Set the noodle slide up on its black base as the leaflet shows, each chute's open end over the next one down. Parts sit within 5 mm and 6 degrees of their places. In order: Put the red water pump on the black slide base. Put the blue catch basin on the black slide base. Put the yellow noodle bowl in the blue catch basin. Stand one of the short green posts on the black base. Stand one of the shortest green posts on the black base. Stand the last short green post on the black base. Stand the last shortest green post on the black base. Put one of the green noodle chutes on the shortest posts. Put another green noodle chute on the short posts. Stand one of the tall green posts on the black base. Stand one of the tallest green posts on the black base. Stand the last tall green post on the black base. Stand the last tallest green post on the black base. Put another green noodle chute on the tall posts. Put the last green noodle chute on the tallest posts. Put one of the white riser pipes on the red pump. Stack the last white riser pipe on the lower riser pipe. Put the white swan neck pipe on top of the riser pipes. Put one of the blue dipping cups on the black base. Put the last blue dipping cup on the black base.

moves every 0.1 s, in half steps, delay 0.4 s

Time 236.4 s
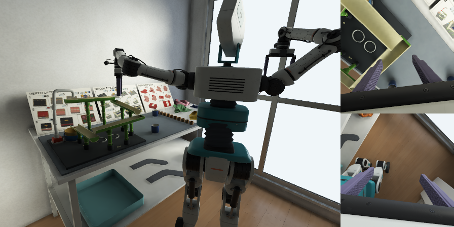C516 R674517533500600500596500473128e690468462 L420555546499600500489500599082e451505481

L590566488499516476500
L586572484498514478500
L583572481498514478500
L583570479497514480500e505526487
L580568475497514480500e504528489
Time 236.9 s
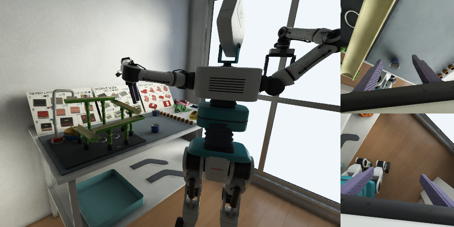C516 R674516533500600500596500473128e690468462 L451570545527596497509500600082e452514475

L577568474496514481500e502522494
L570568475498512484500e501518498
L548558482498508489500e497516501
L523544490500504496500e497510501
L508524497
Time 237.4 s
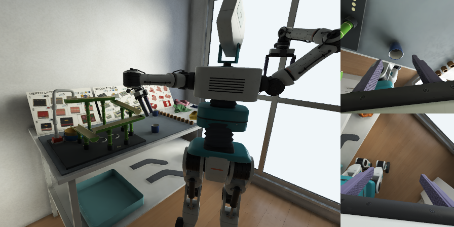C516 R674516533500600500596500473128e690468462 L474590539544589489523500597082e454521472

L503506499500500500500
hold
hold
hold
hold
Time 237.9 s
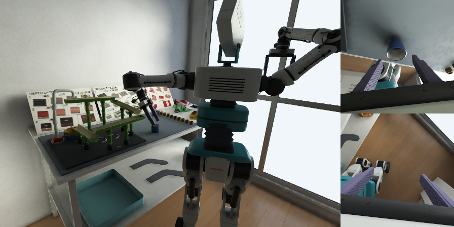C516 R674516533500600500596500473128e690468462 L481600536548587487527500596082e453523472

L500522500
L502546501
Re499500502 L501548503e493514512
L500540500e496516509
L500522500
L500506500500500500500
hold
L500500500
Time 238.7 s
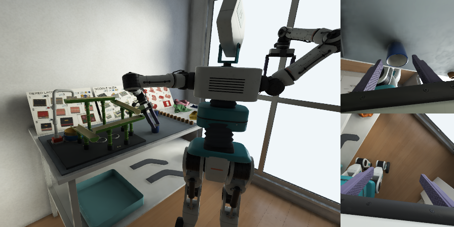C516 R674516533500600500596500473128e690468462 L481607536548587486527500596082e452524474

L500500500500500500468
hold
hold
hold
hold
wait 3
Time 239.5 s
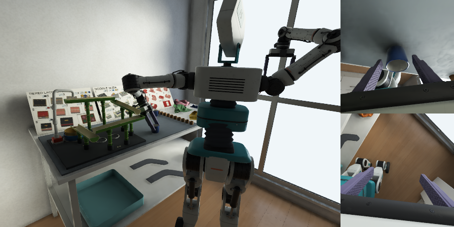C516 R674516533500600500596500473128e690468462 L481610536548587487527500596072e452526475

L496478500500500500492
L490452503500498500500
L474432505500492500500e508488486
Re499500502 L456418509500488500500e508488486
Re499500502 L443414510500486500500e505484491
Re499500502 L437414508498484499500e501482496
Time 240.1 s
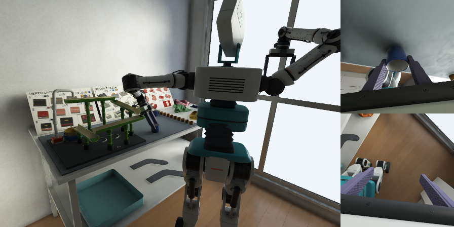C516 R673516533500600500596500473128e690468462 L480607536548587487527500596057e453524474

L436414505499482497500e500484500
Re500500500 L437414503501482498500
L439414498500482500500e504456501
L440414494498482499500e505438504
L440412490500482500500
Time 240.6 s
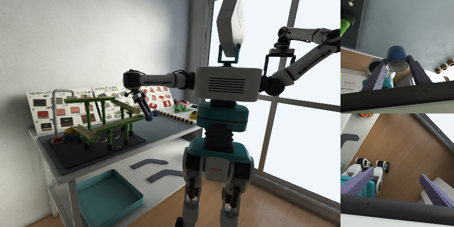C516 R674516533500600500596500473128e690468462 L468586538549587492516500599057e454520471

L439418485500480500500
L431438473500476500500e509454504
L421460461500472500500e511460500
L418478447500470500500
L420494435500468500500e510484491
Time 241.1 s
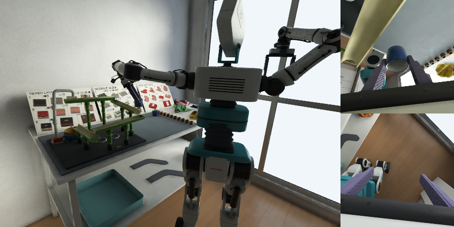C516 R674516533500600500596500473128e690468462 L451562537550587501498500600057e455510472

L429506428499470502500e513482488
L441518426497472501500e513484490
L457550438497480501500e508498490
L473580459499488502500e504510491
L484598475499492502500e499520491
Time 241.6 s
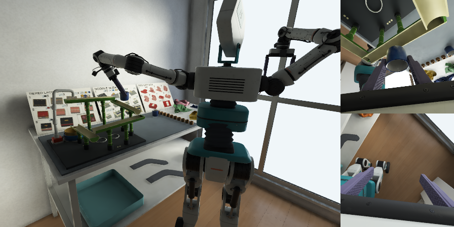C516 R673516533500600500596500473128e690468462 L428551523548586517468499595057e458501471

L490602481497494501500
L492604486499496502500
L492606486499496502500
L494604487
L494598489499498502500
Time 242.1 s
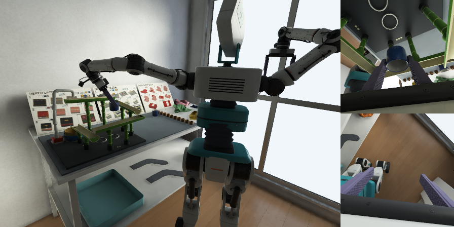C516 R674516533500600500596500473128e690468462 L419570510545586523454500589057e458505468

L496576494
L497552497
L499526497
L501506498500498500500
hold
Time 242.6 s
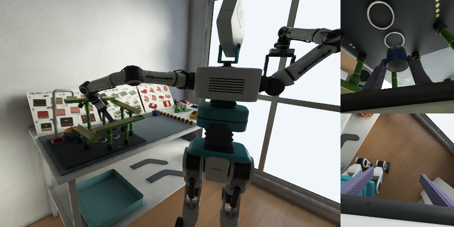C516 R673516533500600500596500473128e690468462 L417599507544586525452500587057e456519469

hold
hold
L500502500
L499508502501500498500
L501510503
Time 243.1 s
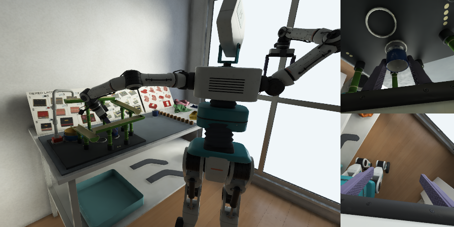C516 R674516533500600500596500473128e690468462 L417603507543587525451499587057e456520469

L502510501
L500510500
L500510500
Re501500498 L500510500e500514500
L500506500
hold
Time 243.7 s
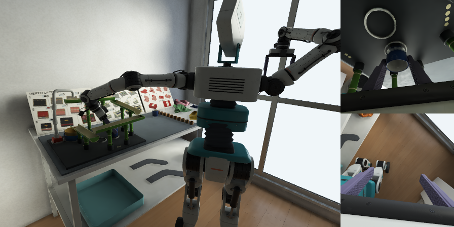C516 R674516533500600500596500473128e690468462 L417606507544586525451500587057e455522470

hold
L500500500
hold
hold
hold
L500500500500500500513
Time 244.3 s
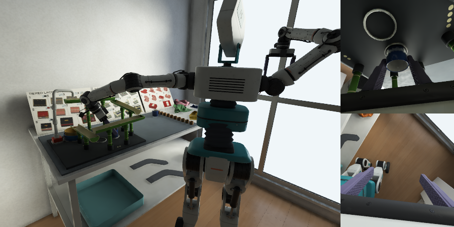C516 R674516533500600500596500473128e690468462 L417607507544586525451500587057e455524469

hold
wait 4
L498478499500500500512
L498452499
L501430503
L501414509
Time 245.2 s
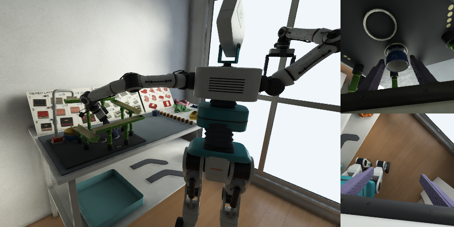C516 R674516533500600500596500473128e690468462 L417607507544586525451500587070e455524469

L502404518
L501400526500498500500
L500400532e508452507
L502398533500498500500e505458510
L503400536
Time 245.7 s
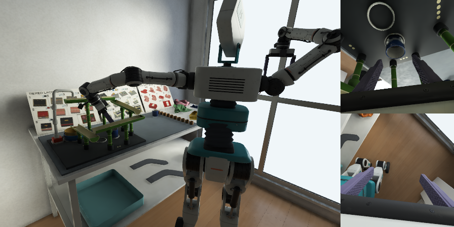C516 R674516533500600500596500473128e690468462 L417592508544586525451500587082e456515468

L503404542500498500500
L504416555500496500500
L506434567500496500500
L508468585499496502500
L513502599499496502500
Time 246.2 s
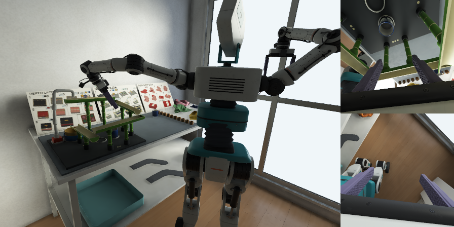C516 R674516533500600500596500473128e690468462 L417561517542587525450500586082e458498472

L517524601499494502500
L519534600499494502500e484508530
L523538597499494504500e484510530
L524540597499494504500
L528540594499494502500
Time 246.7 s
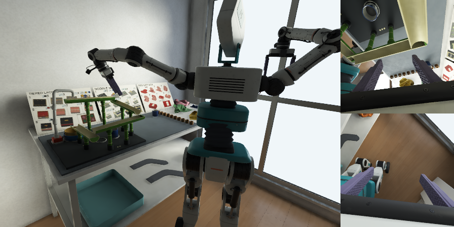C516 R674516533500600500596500473128e690468462 L420552540540588525446500584082e456492482

L530540593501494503500
L533538592500494504500
L537538592499496504500
L540538591499496504500e486516553
L543540588499494504500e487520551
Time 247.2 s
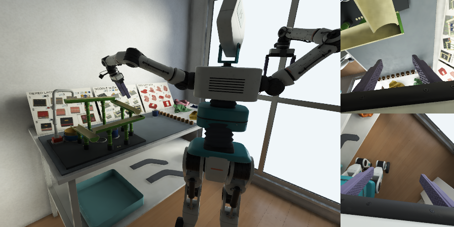C516 R674516533500600500596500473128e690468462 L427563567536590525442501581082e451494494

L546540586499494504500e490520554
L548538585499494504500e492524559
L551538584499494504500
L554538581499494502500
L558538578499494502500
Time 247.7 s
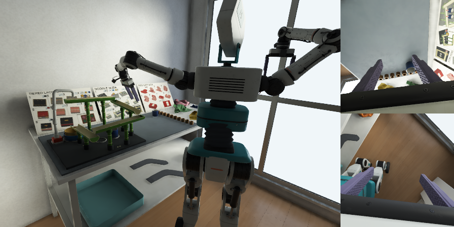C516 R673516533500600500596500473128e690468462 L439574592532591525438500578082e447498510

L560538579499494504500
L562538578499496504500
L564538574499496502500
L563542570499494502500
L559542564499494502500e526582561
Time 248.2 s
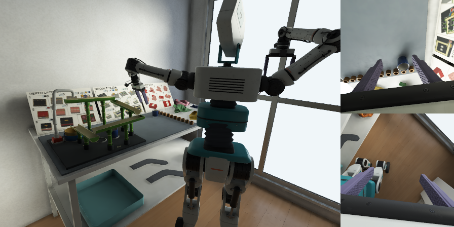C516 R674516533500600500596500473128e690468462 L454584615528593524434500575082e446510527

L543542544e524556544
L525536525501498503500e515530523
L508524507
L501506503
hold
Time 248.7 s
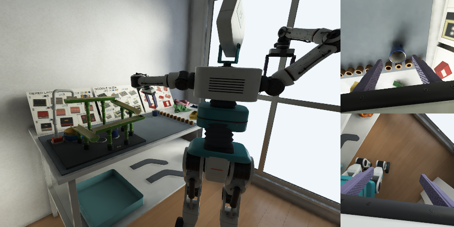C516 R673516533500600500596500473128e690468462 L471596634526594524431501572082e451533543

hold
L500522500
L500544500
L502550501
L502540501
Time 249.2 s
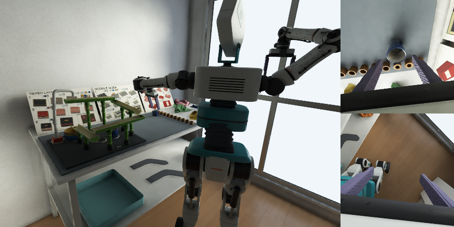C516 R674516533500600500596500473128e690468462 L473600636524594524430500571082e452535544

L500522500
L498506499499500502500
hold
hold
L500500500500500500468
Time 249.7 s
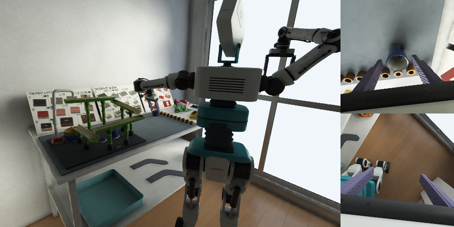C516 R674516533500600500596500473128e690468462 L473610636524594524430500571082e453538545

hold
hold
hold
hold
hold
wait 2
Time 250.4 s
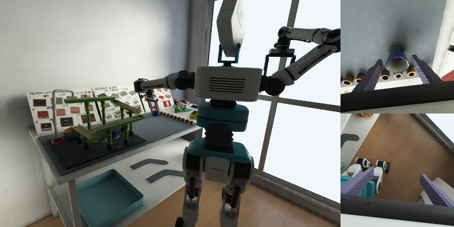C516 R674516533500600500596500473128e690468462 L473610636524594524430500571072e453538545

L499480497500500500492
L492460493
L473444477
L456440457
L445440442
L440446434
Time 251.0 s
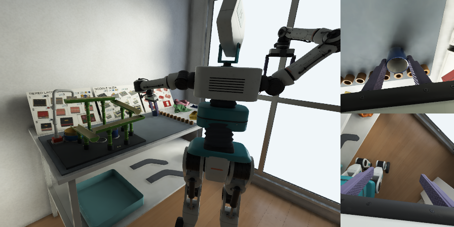C516 R673516533500600500596500473128e690468462 L473607635524594524430499571057e452536544

L439448431
L439448431e498420445
L439446429
L442446428
L445448427
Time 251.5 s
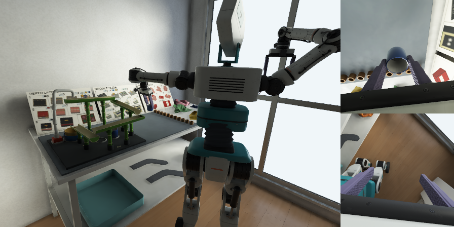C516 R673516533500600500596500473128e690468462 L459592621524594524430499571057e446511530

L447448426
L448448424
L449448422
L450448423e510482446
L453448422
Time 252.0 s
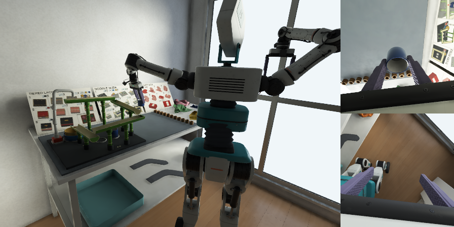C516 R674516533500600500596500473128e690468462 L443577601524594524430499571057e448496513

L454448420
L456446419
L458446419
L461448418
L463450417
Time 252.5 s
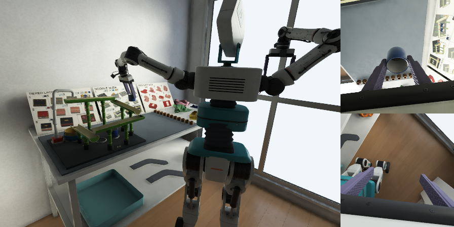C516 R673516533500600500596500473128e690468462 L430564582524594524430499571057e451491501

L465454413e512498468
L464464409
L464478405
L465488401
L470498400
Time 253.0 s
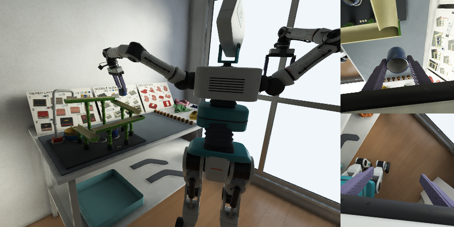C516 R674516533500600500596500473128e690468462 L418549559524594524430499571057e456486489

L474512402
L476530407
L480554419
L486574432
L489586444e500546466
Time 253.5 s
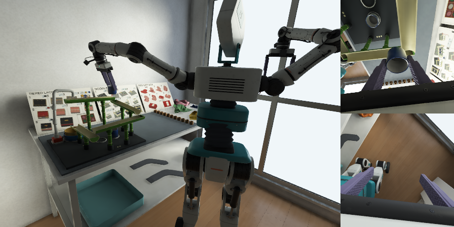C516 R674516533500600500596500473128e690468462 L408544529524594524430499571057e459489478

L491592451
L491596456
L491594456
L492594454
L494594455
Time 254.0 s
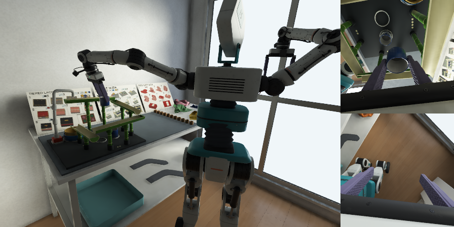C516 R674516533500600500596500473128e690468462 L404562509524594524430499571057e459500469

L495592457
L495588464
L495570474
L499548487
L500524496
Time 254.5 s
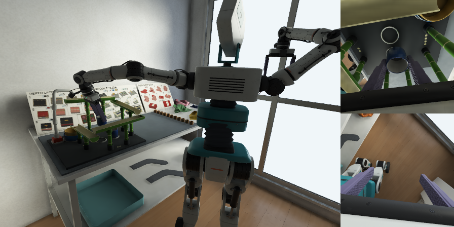C516 R674516533500600500596500473128e690468462 L402589497524594524430500571057e458514466

hold
L500500500
hold
hold
L499502502
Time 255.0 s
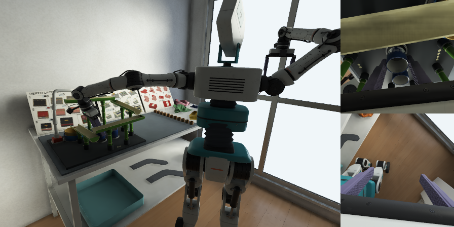C516 R673516533500600500596500473128e690468462 L401604492524594524430500571057e457521466

L499506502499500502500
L500510500
L501510498
L500510500
L499510502
L499510502
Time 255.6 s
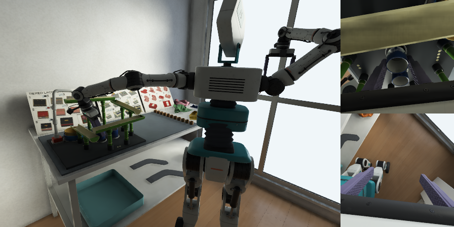C516 R674516533500600500596500473128e690468462 L401605492523594524430499572057e457521466

L500506500
hold
hold
L500500500
hold
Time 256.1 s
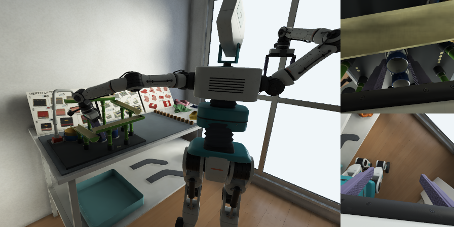C516 R674516533500600500596500473128e690468462 L401607492523594524430499571057e457522467

hold
hold
L500500500500500500514
hold
hold
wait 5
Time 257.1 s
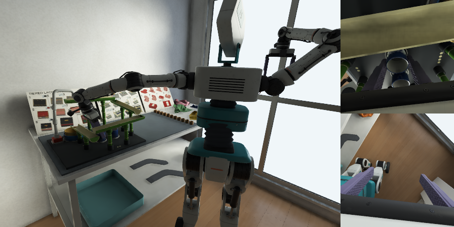C516 R674516533500600500596500473128e690468462 L401607492523594524430499571060e457522466

L500480500
L500456500
L506438502
L512430509
L520430521e513426499
L529434531e513388522
L536434535e514368546
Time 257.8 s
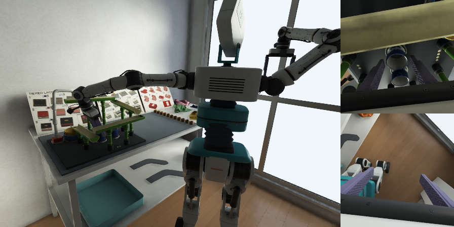C516 R673516533500600500596500473128e690468462 L401601492523594523430499571071e458517465

L541432539e518368569
L544430541e525374589
L545428543e530386610
L547426546e534402629
L548426547e538424641
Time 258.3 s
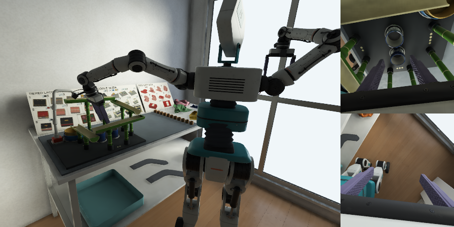C516 R674516533500600500596500473128e690468462 L409582500523595523430499572071e463486474

L548426549e538446650
L548428549e540470657
L550430549e539496659
L551430550e537520654
L553430553e535540642
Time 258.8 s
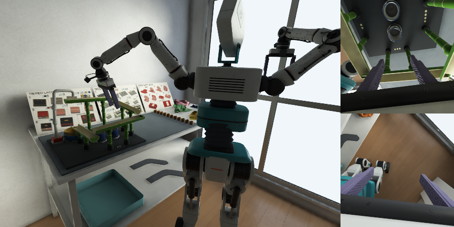C516 R674516533500600500596500473128e690468462 L420564511522595523430499571071e471464502

L554432555e531554626
L553438553e526560604
L544460543e517554573
L533484532e508542546
L519496518e502524522
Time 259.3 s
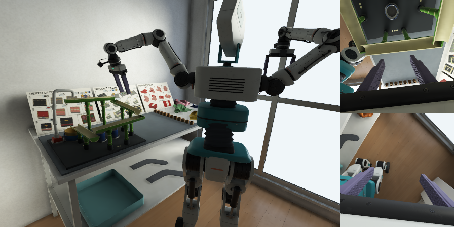C516 R674516533500600500596500473128e690468462 L436542525522595523430499571071e485468552

hold
hold
hold
hold
hold
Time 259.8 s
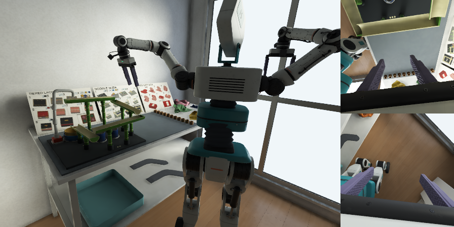C516 R674516533500600500596500473128e690468462 L444535534522595523430499571071e489477564

hold
hold
hold
hold
hold
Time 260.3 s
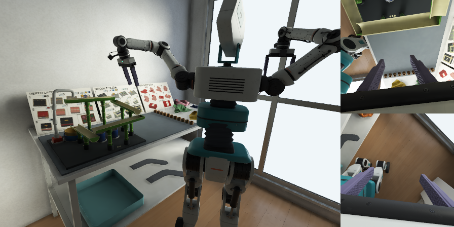C516 R674516533500600500596500473128e690468462 L444535534523594524430499571071e488477564

hold
hold
hold
hold
hold
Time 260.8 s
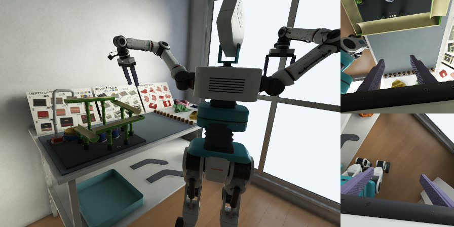C516 R674516533500600500596500473128e690468462 L444535534523594524430499571071e488477564

done
